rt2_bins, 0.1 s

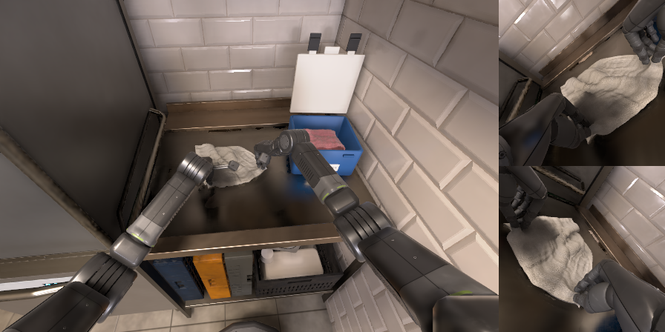R 648 -112 881, 6 4 -100, 84 55 7, 0, tips 16 38 125, 22 53 126, 2 48 126, -13 47 121, -28 49 109. L 591 85 881, 8 0 -100, -100 -5 -8, 0, tips 17 -37 125, 21 -52 126, 8 -50 126, -13 -47 122, -28 -49 110. Base. Head -6 46. Camera 72 -8 1476, 69 -7 -72, -10 -100 0

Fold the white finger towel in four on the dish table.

0 128 128 128 128 128 128 255 128 128 128 128 128 128 128 128 128 128 128 128 128 128 128 128 128 128 128 128 128 255 128 128 128 128 128 128 128 128 128 128 128 128 128 128 128 128 128 128 128 128
